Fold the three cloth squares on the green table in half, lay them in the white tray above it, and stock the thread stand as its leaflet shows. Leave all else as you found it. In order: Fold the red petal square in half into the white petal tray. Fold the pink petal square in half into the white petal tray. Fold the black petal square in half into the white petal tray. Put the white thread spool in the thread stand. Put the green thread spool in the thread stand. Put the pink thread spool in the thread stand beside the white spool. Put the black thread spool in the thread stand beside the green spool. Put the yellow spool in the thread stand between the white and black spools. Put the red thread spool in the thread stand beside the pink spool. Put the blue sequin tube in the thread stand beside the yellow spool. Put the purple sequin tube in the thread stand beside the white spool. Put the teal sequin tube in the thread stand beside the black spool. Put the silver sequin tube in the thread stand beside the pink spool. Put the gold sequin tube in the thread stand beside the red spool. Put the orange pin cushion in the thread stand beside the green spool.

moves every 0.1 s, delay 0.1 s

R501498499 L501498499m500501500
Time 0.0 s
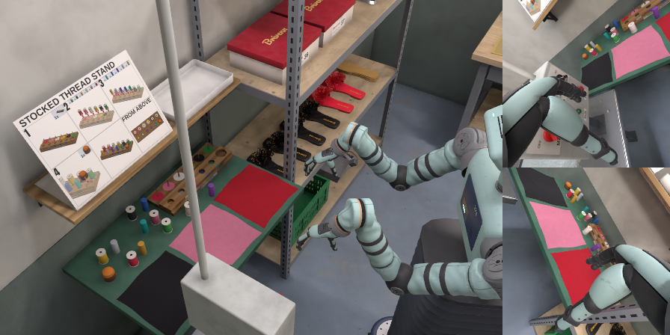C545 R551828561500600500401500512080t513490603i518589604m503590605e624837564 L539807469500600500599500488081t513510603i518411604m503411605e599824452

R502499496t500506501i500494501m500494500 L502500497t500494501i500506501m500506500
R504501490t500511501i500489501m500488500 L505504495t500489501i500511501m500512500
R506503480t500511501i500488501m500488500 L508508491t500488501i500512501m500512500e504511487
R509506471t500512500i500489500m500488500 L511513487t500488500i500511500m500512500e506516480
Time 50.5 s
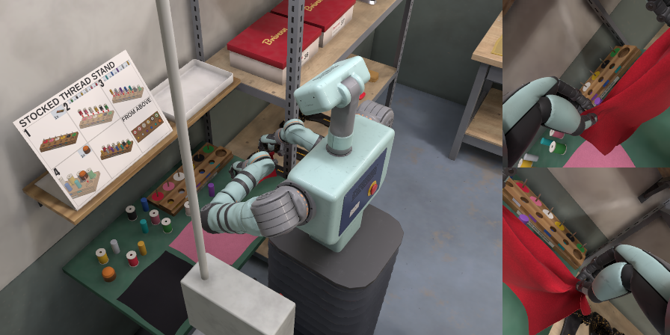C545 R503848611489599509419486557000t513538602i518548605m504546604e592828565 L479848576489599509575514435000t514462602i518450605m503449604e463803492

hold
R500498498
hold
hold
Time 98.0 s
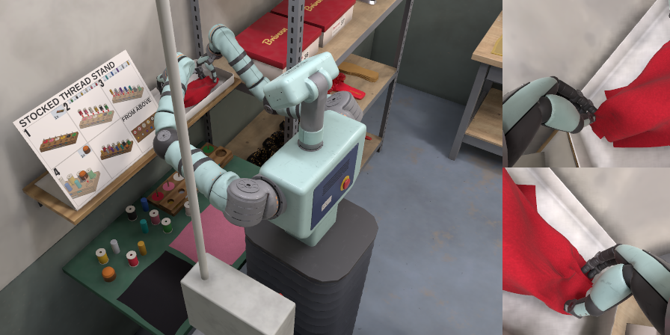C545 R451781641512599491421515560047t513509604i517568606m503569605e513781605 L419773605495600505575507434000t512460602i519454605m504456604e435748515

R493501503i500504500
R493501504
R493501504
R493501504i500505500
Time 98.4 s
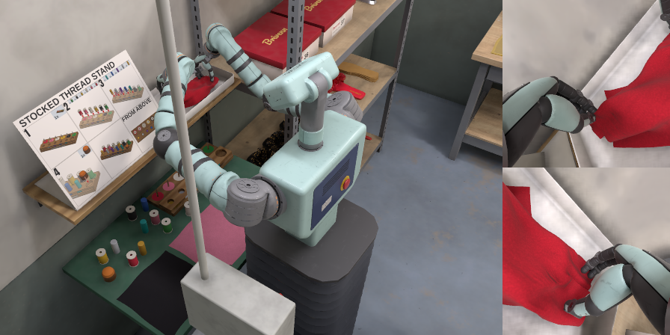C545 R448781643512599491421515559046t513509604i518567605m503569605e512778606 L419773605495600505575507434000t512460602i519454605m504456604e435748515

R493501504
R493501504i500505500m500501501
R493501504
R493501504
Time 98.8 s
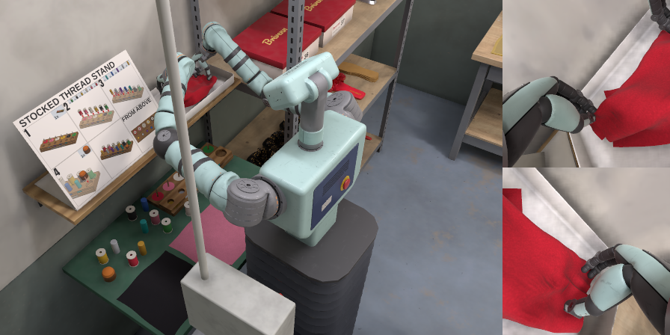C545 R445781645512599491421515559047t513509604i518569605m503569605e512774607 L419773605495600505575507434000t512460602i519454605m504456604e435748515

R494501503
R494501503m500502500
R496501502
R498501501i501503500m500503500
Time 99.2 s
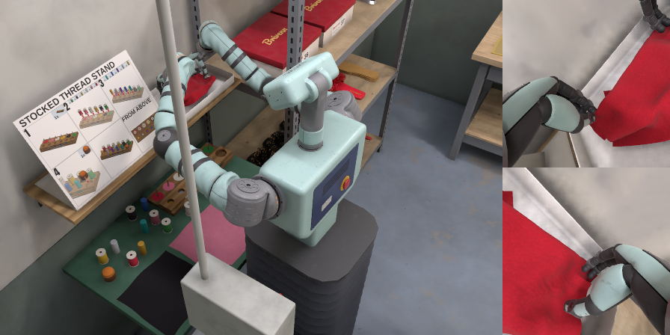C545 R442781647512599491421515559047t513509604i517570605m503569605e510771607 L419773605495600505575507434000t512460602i519454605m504456604e435748515

R499501500
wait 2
R501500498
R501498499i500502500
R500495499501500501500m500500501
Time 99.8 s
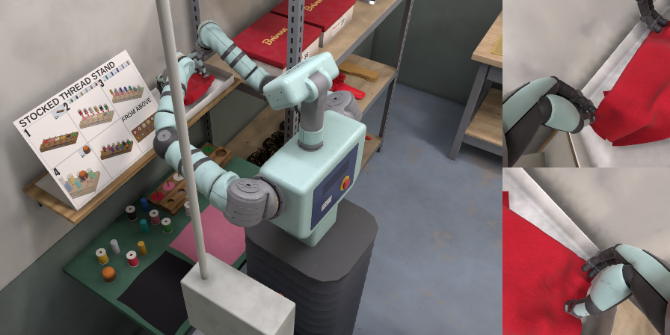C545 R441781647512599491421515560049t513509604i518571605m504571605e510770607 L419773605495600505575507434000t512460602i519454605m504456604e435748515

R500493499502500503500t500503500i500498500m500498500
R500493501503500504500t500505500i500491500m500491500
R499495502504500506500t500505500i500489500m500495500
R499497501504500506500t500504500i500495500m500495500 L501498498
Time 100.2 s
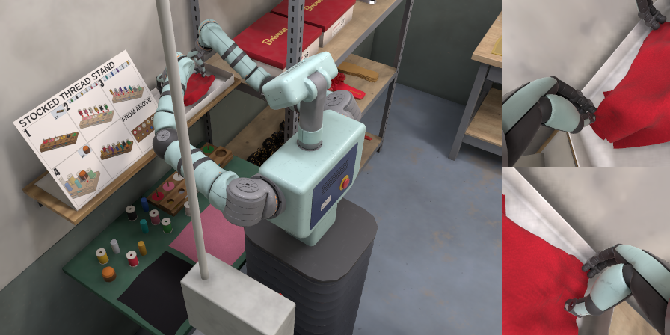C545 R440779648509599494421511560045t513511604i518569605m503568606e511771607 L418773605495600505575507434000t512460602i519454605m504456604e435748514

R499499500503499504500t500504500i500496500m500495500
R500500500t500504500
R500501499t500502500i500497500m500499500
R500503498t501510499i499492499m500497499
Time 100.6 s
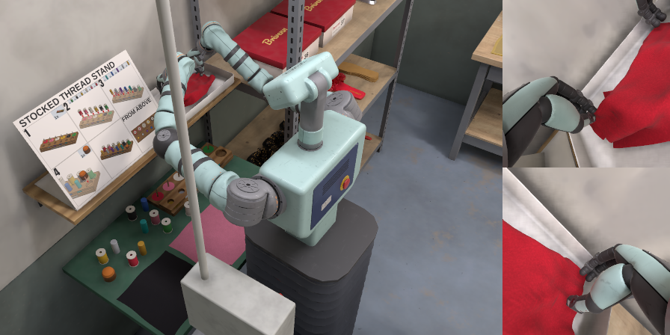C545 R440779650503600498420503560033t513516604i518562605m504561606e513773608 L419773605495600505575507434000t512460602i519454605m504456604e435748515

R501504498t500502500i500498500m500499500
R501504498t500499500i500501500
R501504498m500501500
R501503498
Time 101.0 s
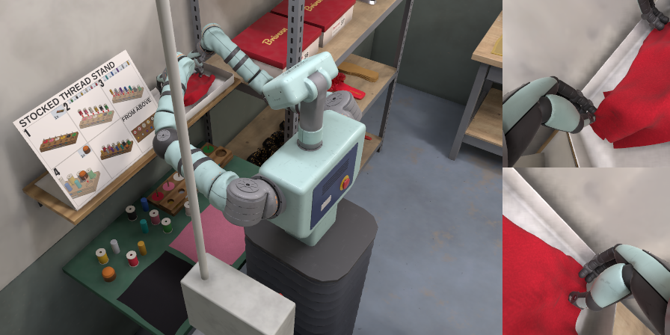C545 R439781650503600498420503560026t513520604i518558605m504560605e513775608 L419773605495600505575507434000t512460602i519454605m504456604e435748515

R501503498i500502500
hold
hold
Rt500503500i500499500m500498500
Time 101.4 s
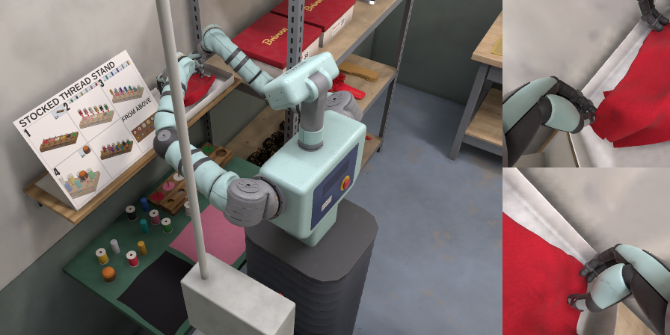C545 R440782650502600499420502560029t513518604i518560605m504560605e513775608 L419773605495600505575507434000t512460602i519454605m504456604e435748515

Rt500505499m500499500
Rt501514497i500493499m500497499
Rt502521494i500487497m500494499
R501502498t502521493i500486496m500493498
Ri500490497m500494499
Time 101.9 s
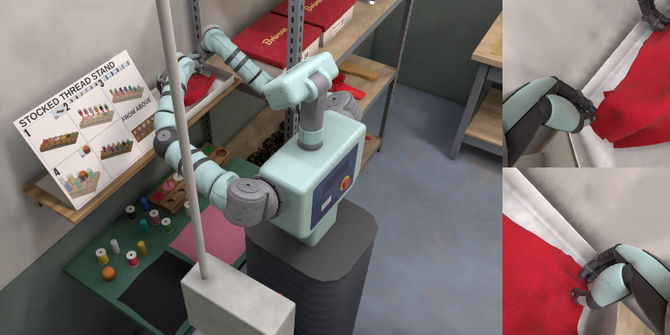C545 R439782650502600498420503560012t514530602i518553604m504557604e513775608 L419773605495600505575507434000t512460602i519454605m504456604e435748515

Rt500509497i499493498m500495500
hold
Rt501509497i499491498m500496500
Rt501511496i500490497m500496499
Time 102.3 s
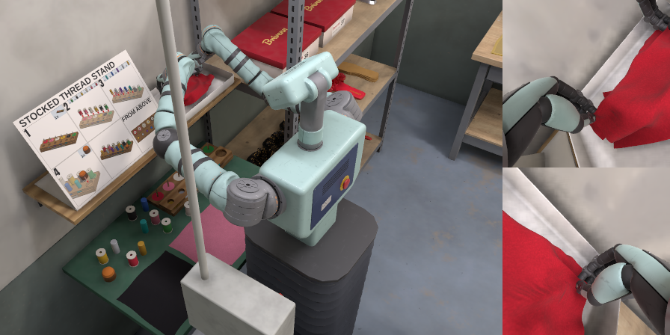C545 R439782650502600498420503560000t514538600i517549603m504550603e513775608 L419773605495600505575507434000t512460602i519454605m504456604e435748515

Ri500489496m500496499
Rt501512495i500488496m500496499
Rt502512494m500496499
Rt502513494
Ri499488495m500496499
Rt502514494
Ri500487495
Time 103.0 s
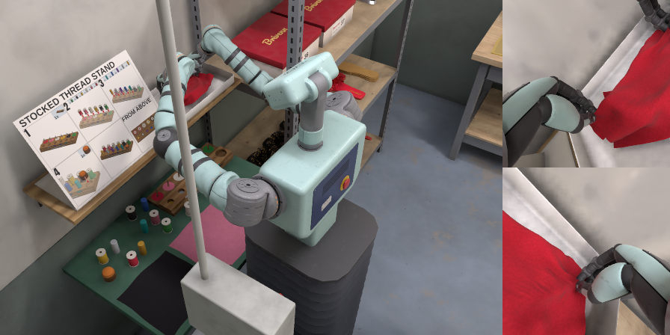C545 R439782650502600498420503560000t513538601i517548604m503546603e513775608 L419773605495600505575507434000t512460602i519454605m504456604e435748515

R501500499i500487495
R501499499500501500500t502514493m501496498 L500498499
R501496498501501501500t502515493i499487495 L499497499
R502493497 L499496499500500501500
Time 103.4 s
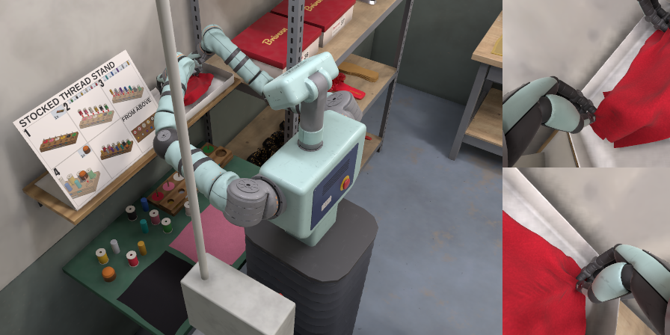C545 R439782650502600498420503560000t513539601i517547604m503546603e513775608 L418773605495600505575507434000t512460602i519454605m504456604e435748515

R502490497501500501500i499486494m500496498 L500495499501500501500
R502489497501500502500m500495498 L500495498
R502489497501501502500 L499495498501500501500
R502490497501501501500 L499496499
